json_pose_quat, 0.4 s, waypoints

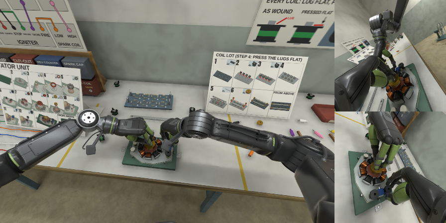R 433 -49 862, 1 1 -100, 84 55 1, 19, tips 15 27 124, 24 61 125, 6 61 124, -10 43 56, -22 42 51. L 422 31 884, -2 -48 -88, 3 88 -48, 0, tips 16 -47 122, 24 -51 126, 6 -48 124, -10 -42 58, -22 -41 53. Base. Head -6 46. Camera 102 -8 1377, 69 -7 -72, -10 -100 0
{"right": {"position": [0.433, -0.049, 0.862], "rotation": [0.002, 0.475, 0.880, 0.006], "gripper": 0.019, "thumb": [0.015, 0.027, 0.124], "index": [0.024, 0.061, 0.125], "middle": [0.006, 0.061, 0.124], "ring": [-0.010, 0.043, 0.056], "little": [-0.022, 0.042, 0.051]}, "left": {"position": [0.422, 0.031, 0.884], "rotation": [0.005, -0.019, -0.969, 0.246], "gripper": 0.000, "thumb": [0.016, -0.047, 0.122], "index": [0.024, -0.051, 0.126], "middle": [0.006, -0.048, 0.124], "ring": [-0.010, -0.042, 0.058], "little": [-0.022, -0.041, 0.053]}, "base": [0.000, 0.000, 0.000], "head": [-0.099, 0.799]}

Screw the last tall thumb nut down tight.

{"right": {"rotation": [0.000, 0.575, 0.818, 0.005], "gripper": 0.004, "thumb": [0.019, 0.045, 0.119], "index": [0.023, 0.053, 0.123], "middle": [0.006, 0.053, 0.122], "little": [-0.021, 0.041, 0.052]}, "left": {"position": [0.421, 0.031, 0.880], "rotation": [0.007, -0.013, -0.969, 0.245], "gripper": 0.001, "thumb": [0.016, -0.051, 0.121], "index": [0.022, -0.045, 0.123], "middle": [0.006, -0.046, 0.123], "ring": [-0.010, -0.042, 0.057]}, "head": [-0.099, 0.801]}
